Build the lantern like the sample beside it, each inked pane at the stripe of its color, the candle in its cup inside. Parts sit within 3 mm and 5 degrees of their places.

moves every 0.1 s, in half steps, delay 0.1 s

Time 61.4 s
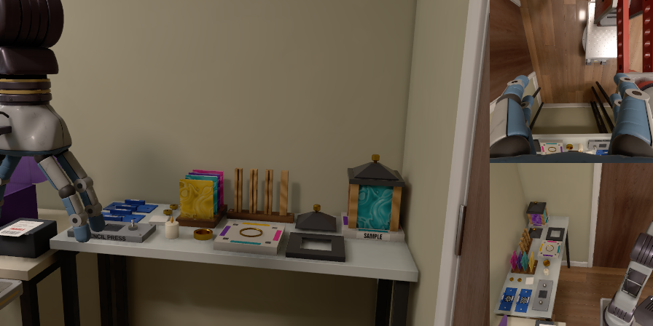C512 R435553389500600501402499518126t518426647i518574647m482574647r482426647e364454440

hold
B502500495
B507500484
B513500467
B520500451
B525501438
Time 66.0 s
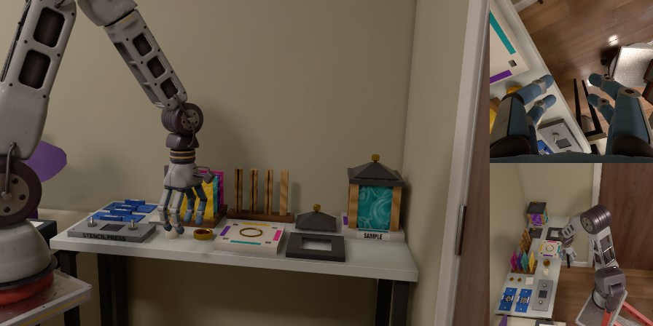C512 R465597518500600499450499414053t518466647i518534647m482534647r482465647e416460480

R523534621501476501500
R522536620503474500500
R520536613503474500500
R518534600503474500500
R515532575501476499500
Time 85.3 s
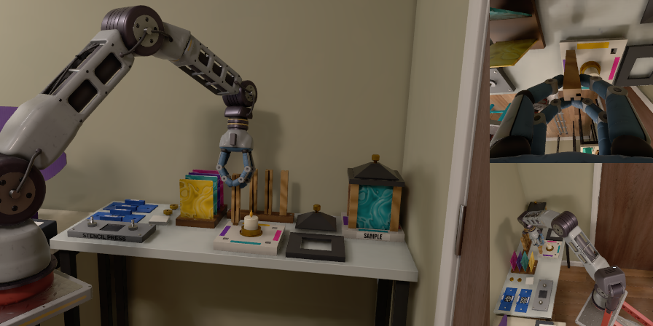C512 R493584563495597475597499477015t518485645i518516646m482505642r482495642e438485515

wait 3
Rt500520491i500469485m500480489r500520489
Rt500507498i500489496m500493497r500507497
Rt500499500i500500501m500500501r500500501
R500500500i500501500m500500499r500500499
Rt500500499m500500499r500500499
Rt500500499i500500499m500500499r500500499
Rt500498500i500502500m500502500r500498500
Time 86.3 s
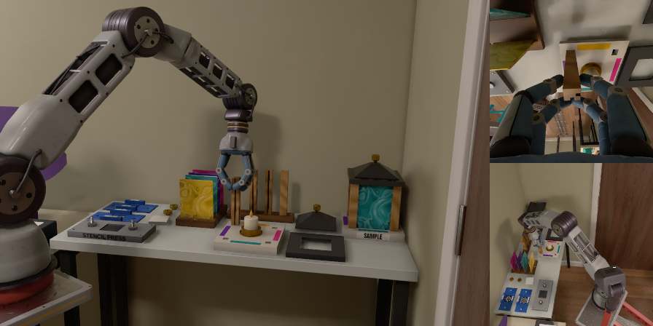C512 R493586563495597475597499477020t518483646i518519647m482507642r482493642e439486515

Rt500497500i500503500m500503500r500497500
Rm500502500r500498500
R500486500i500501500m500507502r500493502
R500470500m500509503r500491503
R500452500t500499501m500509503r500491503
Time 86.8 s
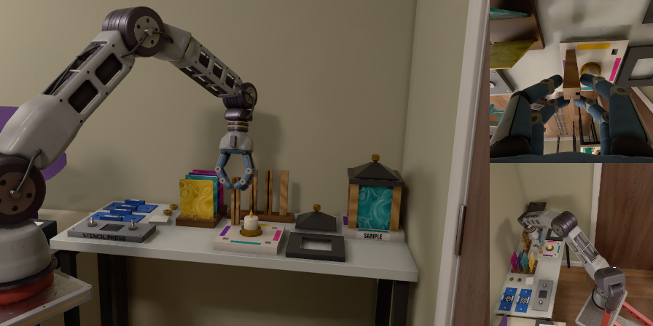C512 R493584563495597475597499477025t518480646i518521647m482512643r482488643e439486515

R500442500m500507502r500493502
R501446501500492500500t500498500i500502500m500506501r500494501
R503464503499482501500t500498500m500504501r500496501
R514480511497466500500
R532484522494450500500
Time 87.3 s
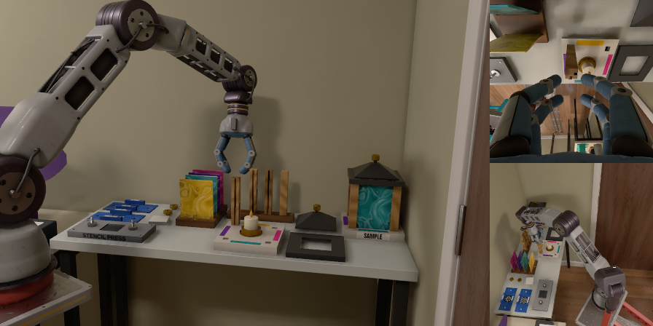C512 R494573564497597474599500485029t518478646i518523647m482522646r482478646e436483513

R553494537494438500500
R575504549494434500500
R585508561494434497500
R587508568494434497500
R580504570494432497500
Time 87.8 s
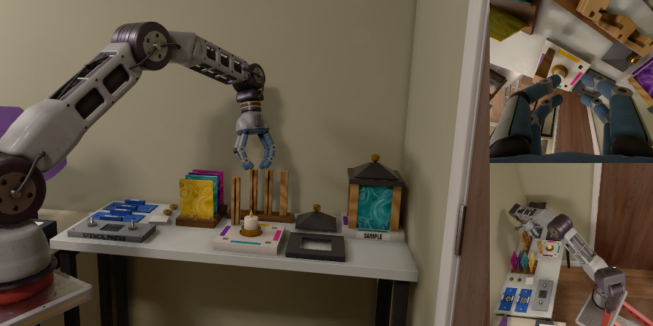C512 R511572575512595472592500539030t518477646i518523647m482522647r482478647e442493521

R571502564496432496500
R561496555496434493500
R556492545496434493500
R551496537497432494500
R545500528497432494500
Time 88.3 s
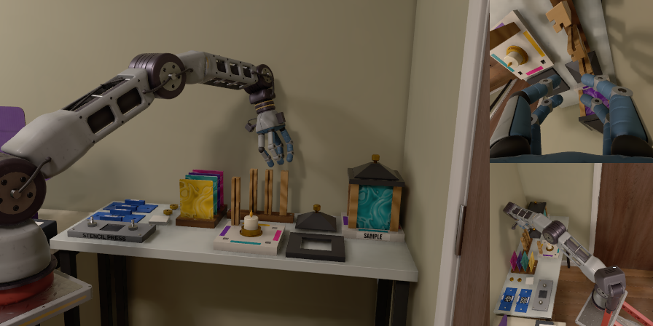C512 R528572590529594480555500583030t518477646i518523647m482522647r482478647e448510530

R533508520498442493500
R520516514500456494500
R509512505500472497500
R504506501
hold
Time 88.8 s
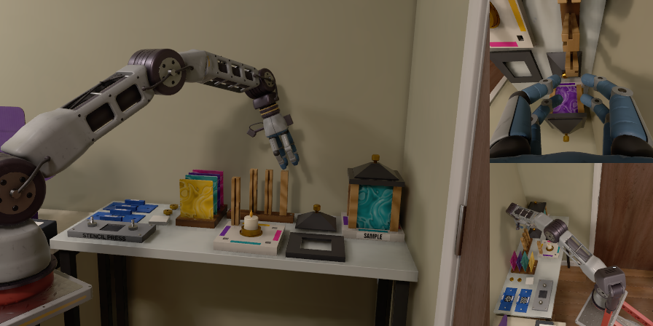C512 R534574594538592493519500598030t518477646i518523647m482522647r482478647e449507528

hold
hold
R499512501
R500526503500502500500
R500542503
R499548501t500501500i500498500m500498500r500502500
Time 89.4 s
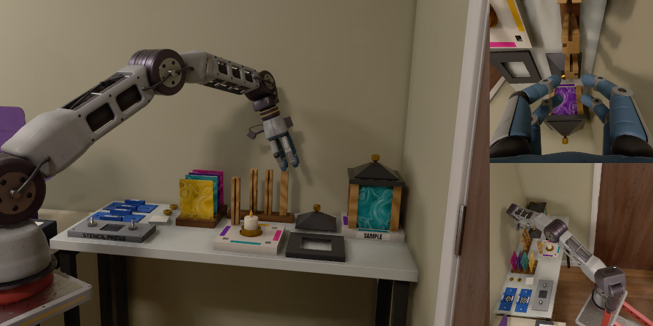C512 R535577594538592493519500598030t518477646i518523647m482522647r482478647e449508528

R499546501t500505500i500495500m500495500r500505500
R500536500t500508500i500492500m500492500r500508500
R500520500t500505500i500495500m500495500r500505500
Rt500505500i500495500m500495500r500505500
R500502500t500505499i500492498m500494498r500507498
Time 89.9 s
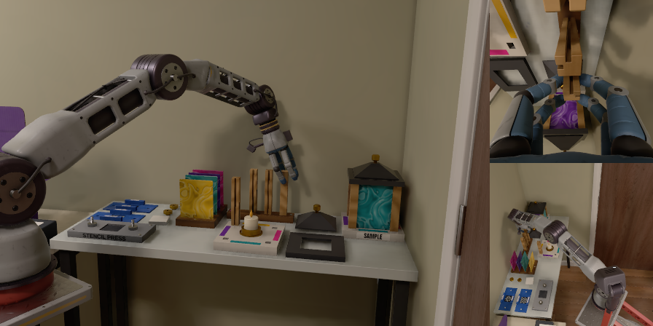C512 R534586594538592493519500598019t518483647i518518647m482516647r482484647e450510529

Rt500515493i500477490m500479490r500521490
Rt500524487i500465480m500468481r500531481
Rt500527485i500462477m500472481r500528481
Rt500527486i500461477m500473483r500527483
R500490500
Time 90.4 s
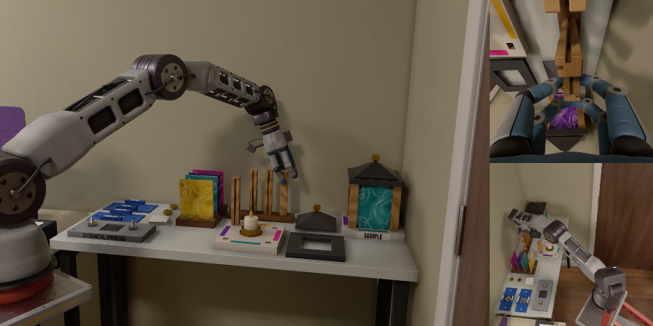C512 R534586594538592493519500598015t518485646i518516646m482505642r482495642e450510529

R500474500
R498460493
R497460480
R490468455500502500500
R481480421
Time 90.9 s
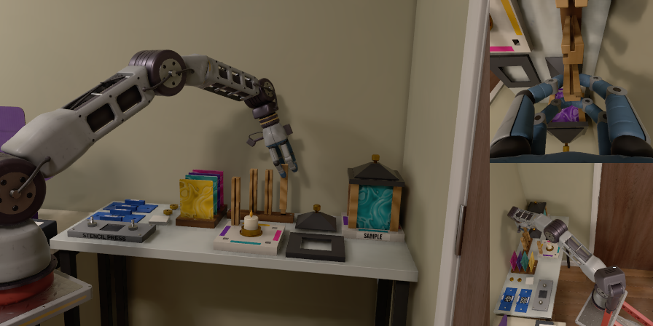C512 R534580593538592493519500598015t518485646i518516646m482505642r482495642e449507527

R473488395
R471494379
R474498385500502503500
R476496397
R477496404500502503500
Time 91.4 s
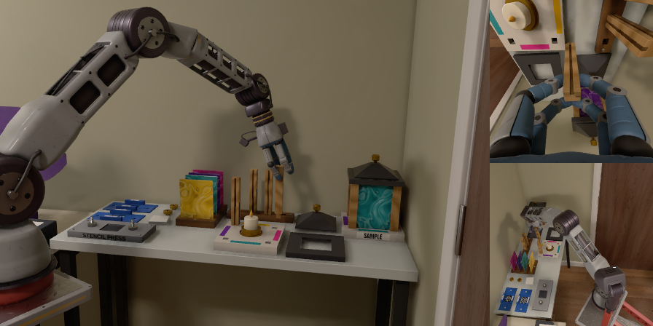C512 R528577568538592493520499598015t518485646i518516646m482505642r482495642e441485511

R476494400
R474496393500504500500
R474498390
R477506404499502501500
R484516433
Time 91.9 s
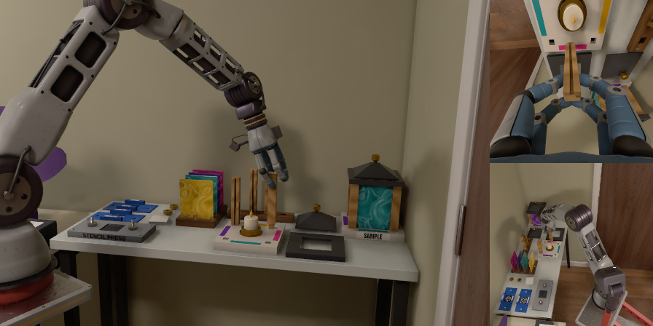C512 R522576542537592492522499597015t518485646i518516646m482505642r482495642e434472495

R489518465
R495510485
hold
hold
hold
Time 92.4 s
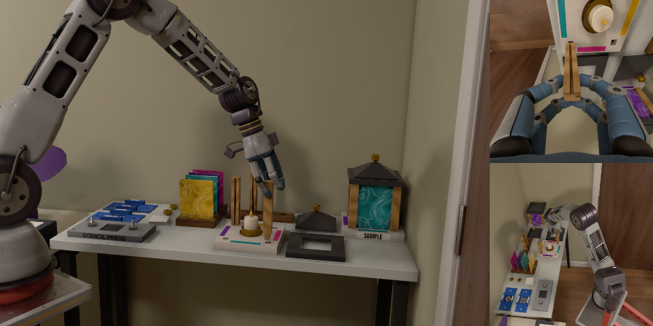C512 R520579532537593492523500597015t518485646i518516646m482505642r482495642e432469491

R503506503
R504512501
R504514501
R501512499
R500516500
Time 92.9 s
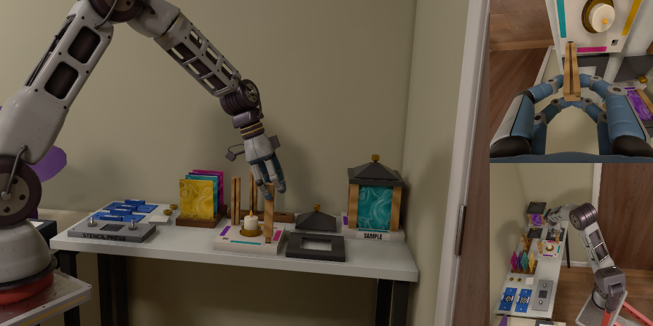C512 R520581532537593492523500597015t518485646i518516646m482505642r482495642e433470491

R500518500
R500518500
R500516500
R500512500
hold
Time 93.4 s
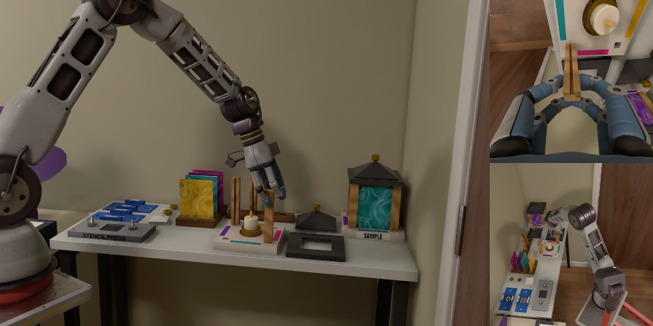C512 R520585532537593492523500597015t518485646i518516646m482505642r482495642e435471492

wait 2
R500500500t500514494i500478491m500486493r500514493
Rt501500500i500499500m500499500r500501500
Rt500499500i500501500m500501500r500499500
hold
Rt500500499m500500499r500500499
Ri500500499
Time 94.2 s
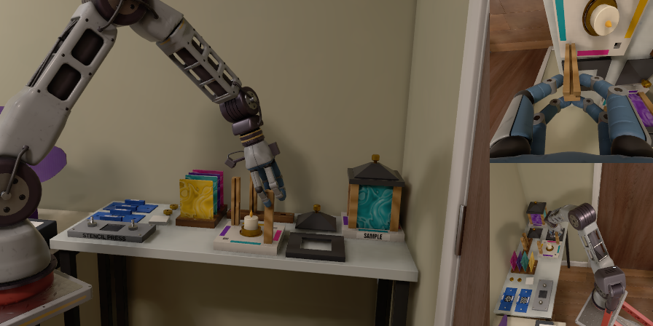C512 R520585532537593492523500597019t518483646i518519647m482507643r482493643e435471493

Rt500496500i500504500m500504500r500496500
Rt500495500i500505500m500510502r500490502
R500498500i500504500m500511503r500489503
R500486500t500499500i500501500m500509503r500490503
R500470500t500500501i500499500m500506502
R500450500
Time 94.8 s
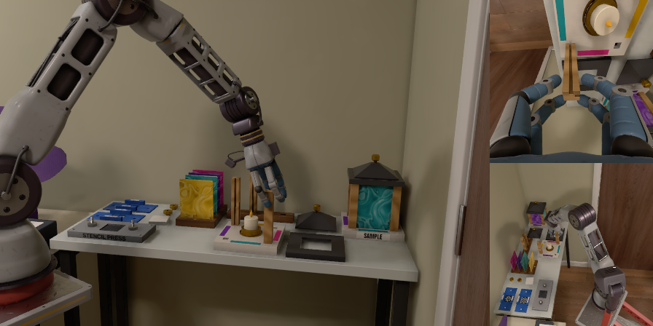C512 R520584532537593492523500597029t518478646i518523646m482518645r482482645e435471492

R500438500t500499500i500501500m500503500r500497500
R500444511t500499500i500501500m500503500r500497500
R502460527
R504482556
R508496582501500501500
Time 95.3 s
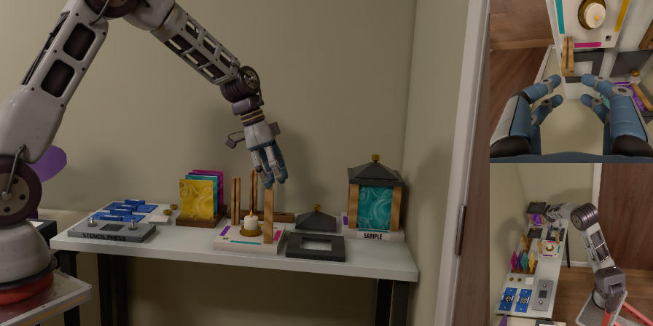C512 R520572535537593492523500597030t518477647i518523646m482523646r482477646e430468490

R510508606500500503500
R509510613502498504500
R508510617503496508500
R506502613503496514500
R506498613503496514500
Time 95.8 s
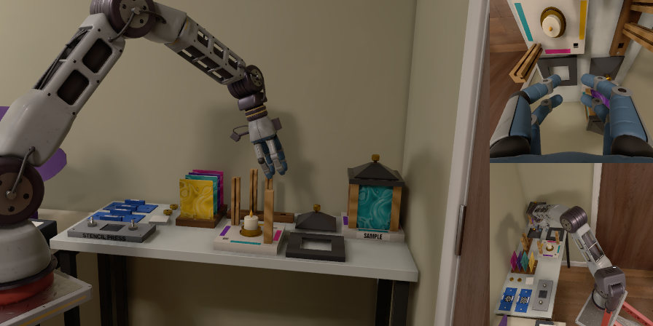C512 R522573560533594493522500598030t518477647i518523646m482523646r482477646e437478504

R505494614502496510500
R505496614502498507500
R505500609502498504500
R505510585502498504500
R503516555
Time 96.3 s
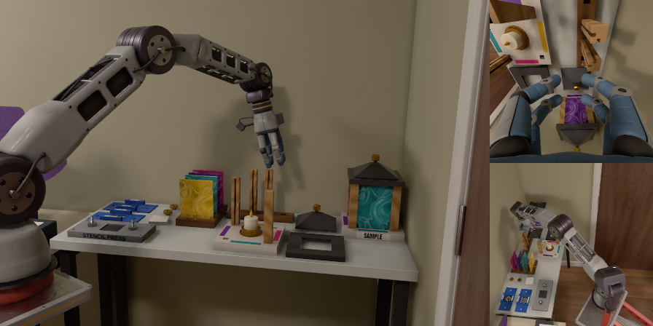C512 R523572588525597495519501598030t518477647i518523646m482523646r482477646e445497522

R504514528501500501500
R500506511
hold
hold
hold
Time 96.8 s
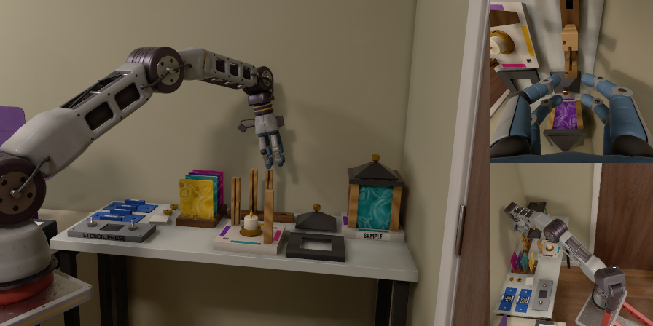C512 R523575596523597495519500598030t518477647i518523646m482523646r482477646e447506528

R500512500
R500526500
R499542499
R499546499t500502500i500499500m500499500r500501500
R499544501t500505500i500495500m500496500r500504500
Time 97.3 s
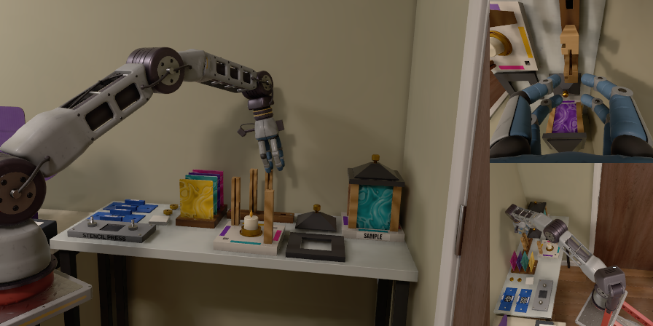C512 R523579596523597495519500598030t518477647i518523646m482523646r482477646e448506528

R499536501t500508500i500492500m500492500r500508500
R500522500t500505500i500490500m500490500r500510500
Rt500505500i500495500m500496500r500504500
Rt500500499i500501499m500496500r500504500
Rt500511496i500485494m500488495r500512495
